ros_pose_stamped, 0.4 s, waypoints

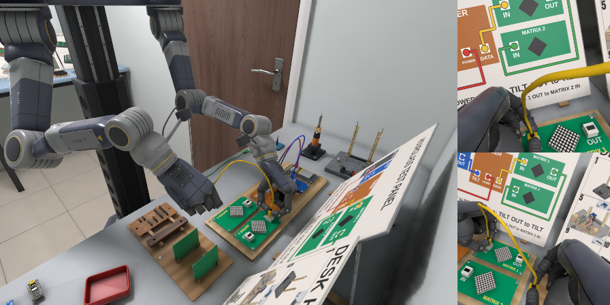R 608 -89 102, 0 39 -92, 100 -1 0, 0, tips 17 35 106, 19 54 109, 7 45 63, -10 43 56, -22 42 51. L 702 34 37, 10 -46 -88, -99 -11 -6, 1, tips 17 -33 107, 19 -54 109, 7 -44 63, -10 -42 56, -22 -42 51. Base. Camera 913 -362 491, -57 63 -53, 74 68 1
right_pose: {position: {x: 0.6082, y: -0.0893, z: 0.1016}, orientation: {x: -0.696, y: -0.690, z: -0.140, w: 0.142}}
right_gripper: {position: 0.0000}
right_thumb: {thumb_x: 0.0174, thumb_y: 0.0352, thumb_z: 0.1065}
right_index: {index_x: 0.0188, index_y: 0.0535, index_z: 0.1087}
right_middle: {middle_x: 0.0066, middle_y: 0.0447, middle_z: 0.0629}
right_ring: {ring_x: -0.0100, ring_y: 0.0431, ring_z: 0.0559}
right_little: {little_x: -0.0217, little_y: 0.0418, little_z: 0.0512}
left_pose: {position: {x: 0.7024, y: 0.0337, z: 0.0369}, orientation: {x: 0.717, y: -0.654, z: 0.198, w: 0.138}}
left_gripper: {position: 0.0008}
left_thumb: {thumb_x: 0.0165, thumb_y: -0.0334, thumb_z: 0.1068}
left_index: {index_x: 0.0190, index_y: -0.0539, index_z: 0.1095}
left_middle: {middle_x: 0.0066, middle_y: -0.0444, middle_z: 0.0630}
left_ring: {ring_x: -0.0105, ring_y: -0.0423, ring_z: 0.0561}
left_little: {little_x: -0.0221, little_y: -0.0415, little_z: 0.0509}
base: {forward: 0.0000, left: 0.0000, turn_left: 0.000}

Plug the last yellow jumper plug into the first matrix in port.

right_pose: {position: {x: 0.6084, y: -0.0893, z: 0.1013}, orientation: {x: -0.696, y: -0.690, z: -0.140, w: 0.141}}
right_thumb: {thumb_x: 0.0197, thumb_y: 0.0543, thumb_z: 0.0947}
right_index: {index_x: 0.0237, index_y: 0.0345, index_z: 0.0917}
right_middle: {middle_x: 0.0066, middle_y: 0.0443, middle_z: 0.0636}
right_ring: {ring_x: -0.0103, ring_y: 0.0426, ring_z: 0.0560}
right_little: {little_x: -0.0212, little_y: 0.0414, little_z: 0.0516}
left_pose: {position: {x: 0.7023, y: 0.0336, z: 0.0365}, orientation: {x: 0.717, y: -0.654, z: 0.197, w: 0.138}}
left_gripper: {position: 0.0136}
left_thumb: {thumb_x: 0.0170, thumb_y: -0.0268, thumb_z: 0.1065}
left_index: {index_x: 0.0180, index_y: -0.0655, index_z: 0.1083}
left_middle: {middle_x: 0.0066, middle_y: -0.0433, middle_z: 0.0698}
left_ring: {ring_x: -0.0099, ring_y: -0.0402, ring_z: 0.0608}
left_little: {little_x: -0.0211, little_y: -0.0389, little_z: 0.0550}
